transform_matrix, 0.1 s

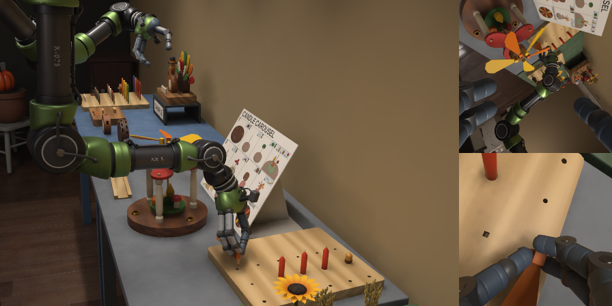R 371 -435 75, -26 -45 -85, -96 -1 29, 3, tips 0 -11 144, 12 7 144, -12 11 146. L 622 129 449, -31 -72 -62, 49 -68 55, 70, tips 0 44 145, 12 -43 146, -12 -43 146. Base. Camera -493 -1123 685, 73 61 -32, 65 -76 3
right matrix: 0.138 -0.955 -0.261 0.371 -0.892 -0.005 -0.451 -0.435 0.430 0.295 -0.853 0.075; gripper: 0.003; thumb: 0.000 -0.011 0.144; index: 0.012 0.007 0.144; middle: -0.012 0.011 0.146
left matrix: 0.813 0.492 -0.311 0.622 0.133 -0.677 -0.724 0.129 -0.567 0.547 -0.616 0.449; gripper: 0.070; thumb: 0.000 0.044 0.145; index: 0.012 -0.043 0.146; middle: -0.012 -0.043 0.146
base: 0.000 0.000 0.000

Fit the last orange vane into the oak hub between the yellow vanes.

right matrix: 0.253 -0.941 -0.224 0.387 -0.876 -0.124 -0.467 -0.422 0.411 0.314 -0.856 0.101; gripper: 0.000; thumb: 0.000 -0.006 0.143; index: 0.012 0.006 0.144; middle: -0.012 0.005 0.144
left matrix: 0.813 0.492 -0.311 0.623 0.133 -0.677 -0.724 0.129 -0.567 0.547 -0.616 0.449; thumb: 0.000 0.045 0.145
